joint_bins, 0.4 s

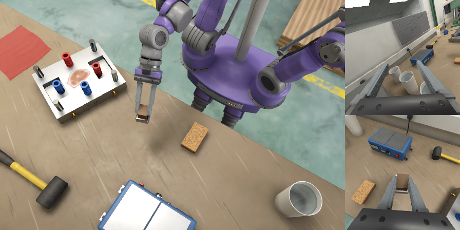R joints 9 -31 92 31 44 137, 377 -158 194, 66 24 -71, 33 -94 -1, 30. L joints 69 15 104 93 107 67, 343 495 325, 79 -61 -7, -60 -73 -32, 80. Torso joints 258. Camera 696 113 1022, -39 -20 -90, -52 85 4

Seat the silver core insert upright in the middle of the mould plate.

180 129 129 136 132 125 2 128 128 128 128 128 128 255 128
